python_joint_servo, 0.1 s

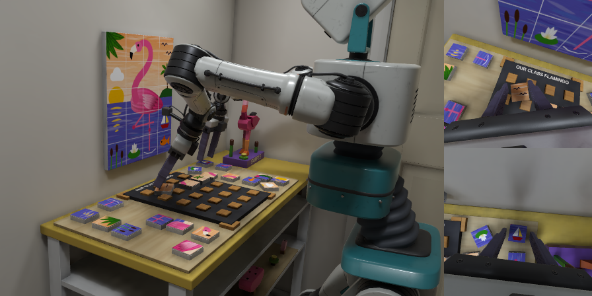R joints 93 36 -112 59 -84 62 -153, 653 -326 48, 24 -1 -97, -6 -100 0, 64. L joints 101 13 -118 89 70 -63 111, 588 59 70, 49 6 -87, 40 -90 16, 55. Torso joints 280. Base. Camera -92 993 455, 44 -86 -24, -88 -47 6
right.servo_j([1.630, 0.622, -1.946, 1.024, -1.458, 1.088, -2.675])
right.gripper.move(0.064)
left.servo_j([1.768, 0.231, -2.056, 1.556, 1.219, -1.099, 1.937])
left.gripper.move(0.055)
torso.move(0.280)
base.move(0.000, 0.000, 0.000)

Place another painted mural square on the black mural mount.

left.servo_j([1.758, 0.223, -2.058, 1.544, 1.214, -1.095, 1.938])
